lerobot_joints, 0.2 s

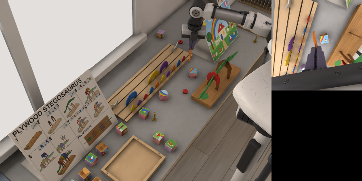R joints 69 109 -83 102 110 -92 76, 710 -125 178, 1 0 -100, -66 -75 0, 3. Torso joints 528. Base. Camera -103 800 1232, 53 -38 -75, -59 -81 -1
{"j1.pos": 68.9, "j2.pos": 109.2, "j3.pos": -82.6, "j4.pos": 102.1, "j5.pos": 110.0, "j6.pos": -92.5, "j7.pos": 76.4, "grip.pos": 3, "t1.pos": 528.4, "forward.pos": 0.0, "left.pos": 0.0, "turn_left.pos": 0.0}

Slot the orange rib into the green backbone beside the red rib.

{"j1.pos": 75.3, "j2.pos": 109.0, "j3.pos": -76.8, "j4.pos": 108.6, "j5.pos": 112.5, "j6.pos": -95.6, "j7.pos": 63.1, "grip.pos": 0, "t1.pos": 529.7, "forward.pos": 0.0, "left.pos": 0.0, "turn_left.pos": 0.0}
